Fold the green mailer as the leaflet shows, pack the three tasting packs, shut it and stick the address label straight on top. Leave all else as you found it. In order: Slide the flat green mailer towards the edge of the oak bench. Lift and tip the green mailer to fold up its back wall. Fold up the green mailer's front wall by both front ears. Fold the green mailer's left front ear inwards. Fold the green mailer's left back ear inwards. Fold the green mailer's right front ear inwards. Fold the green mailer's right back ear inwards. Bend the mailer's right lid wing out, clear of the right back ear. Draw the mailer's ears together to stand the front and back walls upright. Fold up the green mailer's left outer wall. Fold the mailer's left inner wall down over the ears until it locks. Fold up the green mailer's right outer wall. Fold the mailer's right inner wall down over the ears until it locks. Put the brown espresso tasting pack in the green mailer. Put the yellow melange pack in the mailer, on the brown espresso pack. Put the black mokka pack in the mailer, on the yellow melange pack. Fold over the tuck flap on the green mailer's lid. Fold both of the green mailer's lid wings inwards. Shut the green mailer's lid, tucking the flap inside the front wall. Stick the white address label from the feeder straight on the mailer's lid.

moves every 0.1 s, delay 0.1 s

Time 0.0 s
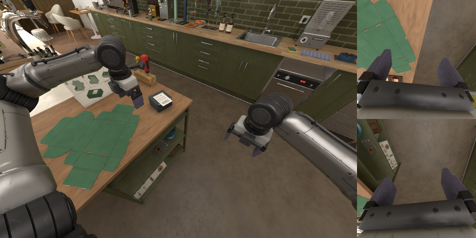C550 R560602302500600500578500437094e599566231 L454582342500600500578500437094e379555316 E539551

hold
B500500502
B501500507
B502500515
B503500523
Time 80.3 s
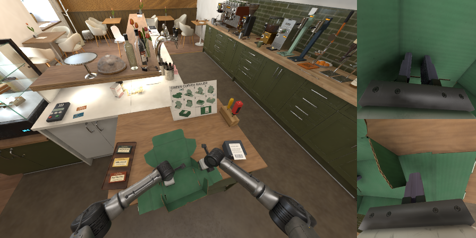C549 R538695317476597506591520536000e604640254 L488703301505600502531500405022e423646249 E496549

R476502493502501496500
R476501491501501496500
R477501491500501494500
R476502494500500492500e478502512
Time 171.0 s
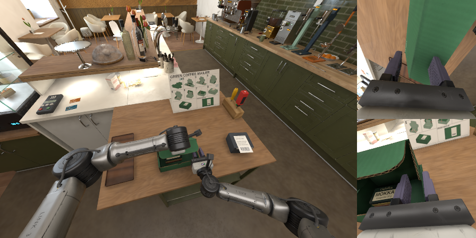C549 R527648322481513597598503519026e612636251 L497629322491591541521542412056e423598283 E496549

R516494505493491488500
R516495511492490487500 L500500501
R516495513492490486500
R516495513492490486500
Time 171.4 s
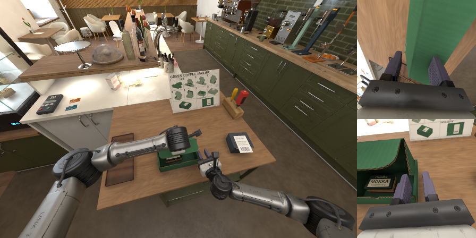C549 R533646321473527592594489531026e623625252 L497629322491591541521542412056e423598283 E496549

R516495512491490487500
R516495512491490487500
R515495513492490487500
R515496513492490487500
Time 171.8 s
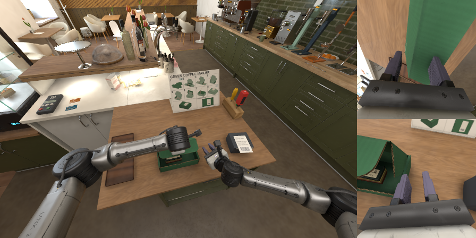C549 R540644327467544583585475547026e630611256 L497629322491591541521542412056e423598283 E496549

R513497513491490487500
R509497514491490487474e500468516
R504497516491489487500
R500498517491489488500
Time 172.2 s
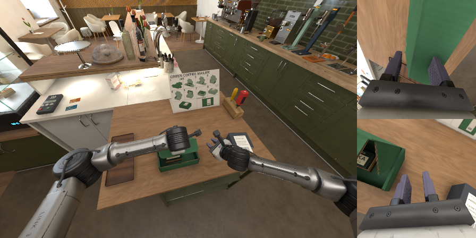C549 R546643333465561571571467563026e632597262 L497629322491591541521542412056e423598283 E496549

R495500518490488489500
R492501519490488489500
R490500520491488489500
R490500520490488489500
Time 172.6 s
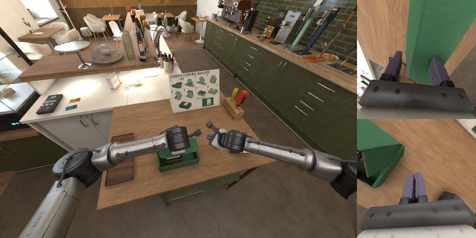C549 R545642340466574558554466577003e626587271 L497629322491591541521542412056e423598283 E496549

R490500520490488489500
R489500520490488490500
R489500520490488490500
R489499520491488489500
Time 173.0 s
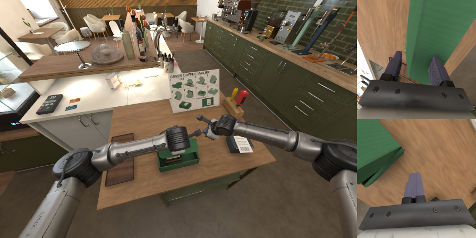C549 R540642349470587540534471589000e614581282 L497629322491591541521542412056e423598283 E496549

R490500520491488489500
R490500520491488490500
R487500519491488490500
R482502515491488489500
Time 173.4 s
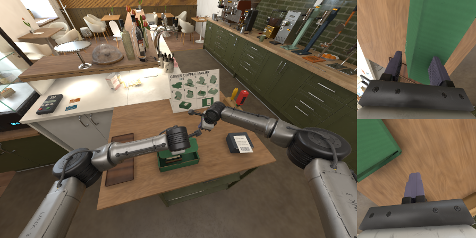C549 R536642358479595522513481597000e598580291 L497629322491591541521542412056e423598283 E496549

R471507507491488490500 L500502499
R461512499491489491500 L500504497
R455516492493491493500e444509506 L501508494
R453518488495493494500e447509502 L501511492
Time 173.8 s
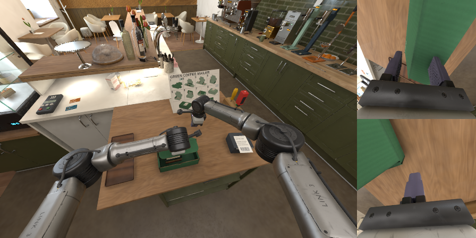C549 R523645363492600503491496599000e574582297 L497630322491591541521542412056e423598283 E496549

R454518486495494495500e447510498 L502513492
R455520486495494495500 L502513492
R466530487496495496500 L502513493
R480539488498497498500 L501514493
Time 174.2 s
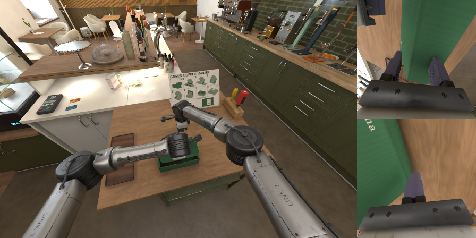C549 R503653357500600494480506598000e550587296 L498635319491591541521542412056e423602282 E496549

R493535489499499499500 L502514493
R500524490 L502513494
R502512493 L502513496
R503504496 L501512496
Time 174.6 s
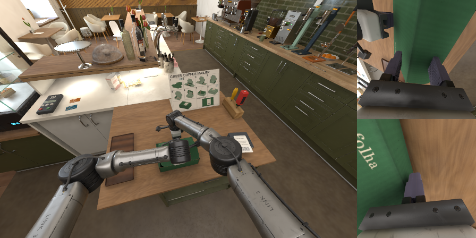C549 R498667352502600491478509597000e542596293 L499640316491591541521542412056e423605281 E496549

R501501498 L500509497
L500506499
hold
hold
